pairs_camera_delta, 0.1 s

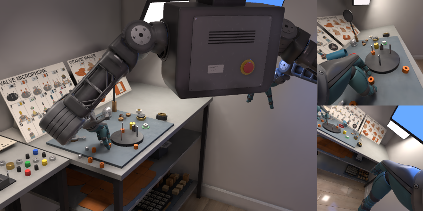R 476 -11 1625, -3 93 37, -73 -27 62, 96, tips 15 -12 123, 21 106 124, 4 106 125, -13 107 122. L -216 167 1499, 31 88 35, 3 36 -93, 21, tips 15 -22 124, 15 -72 125, 7 -43 74, -10 -40 66. Base. Camera 738, 3 -93 -37

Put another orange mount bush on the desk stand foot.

R: position x=+0 y=+0 z=+0 | L: position x=+0 y=+1 z=+0 grip=-4 thumb thumb_x=+0 thumb_y=-4 thumb_z=+0 index index_x=+0 index_y=+4 index_z=+0 middle middle_x=+0 middle_y=+0 middle_z=+0 ring ring_x=+0 ring_y=+0 ring_z=+0
